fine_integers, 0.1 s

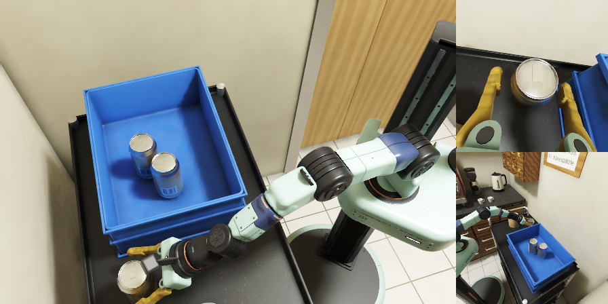R 486 -373 936, 48 -65 -59, -80 -60 0, 100. Camera 624 -89 1754, -50 -27 -82, -47 88 -1
48604,-37297,93643,22220,-11147,11278,10000

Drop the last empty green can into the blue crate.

48884,-37696,93270,22193,-11138,11325,6000
